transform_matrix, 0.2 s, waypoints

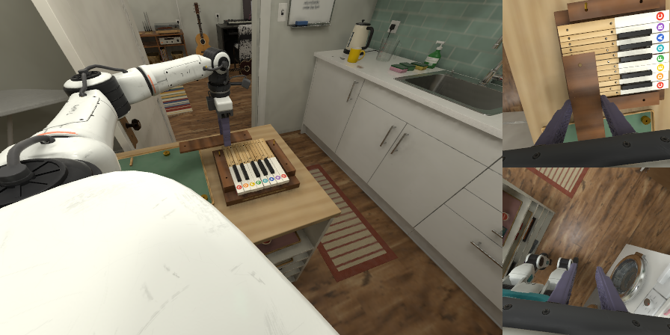R 310 -290 1075, 0 0 -100, -1 -100 0, 40. L 439 561 939, -1 0 -100, -40 -92 1, 59. Base. Head 48 44. Camera 125 61 1346, 48 53 -70, 75 -67 0
right matrix: 1.000 -0.006 0.003 0.310 -0.006 -1.000 0.004 -0.290 0.003 -0.004 -1.000 1.075; gripper: 0.040
left matrix: 0.919 -0.395 -0.007 0.439 -0.395 -0.919 -0.004 0.561 -0.005 0.007 -1.000 0.939; gripper: 0.059
base: 0.000 0.000 0.000
head: 0.842 0.771

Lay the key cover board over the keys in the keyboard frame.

right matrix: 1.000 -0.004 0.005 0.310 -0.004 -1.000 0.017 -0.290 0.005 -0.017 -1.000 1.075
left matrix: 0.928 -0.371 -0.002 0.483 -0.371 -0.928 0.002 0.521 -0.003 -0.001 -1.000 0.939; gripper: 0.049
